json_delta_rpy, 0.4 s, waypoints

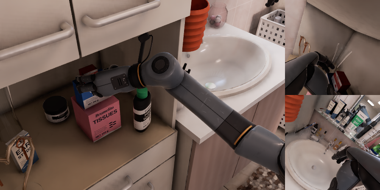R 476 54 338, 0 0 -100, 100 0 0, 96, tips 17 -13 122, 29 106 124, 6 107 125, -18 107 121. L 687 638 226, 89 -1 -45, -1 -100 0, 66, tips 17 -5 123, 27 -88 125, 6 -88 124, -13 -40 67. Camera 111 918 681, 60 -47 -64, -62 -78 -1

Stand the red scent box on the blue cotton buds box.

{"right": {"position": {"x": -0.7, "y": 0.0, "z": 0.4}, "rotation": {"roll": 0.0, "pitch": -0.1, "yaw": 0.0}}, "left": {"position": {"x": -82.1, "y": 5.8, "z": -14.4}, "rotation": {"roll": 0.0, "pitch": 0.0, "yaw": 0.4}, "grip": 0.68, "thumb": {"thumb_x": 0.2, "thumb_y": -0.5, "thumb_z": 0.0}, "index": {"index_x": 0.1, "index_y": -0.2, "index_z": 0.0}, "middle": {"middle_x": 0.0, "middle_y": 1.2, "middle_z": 0.0}, "ring": {"ring_x": -0.3, "ring_y": -0.5, "ring_z": -0.4}}}
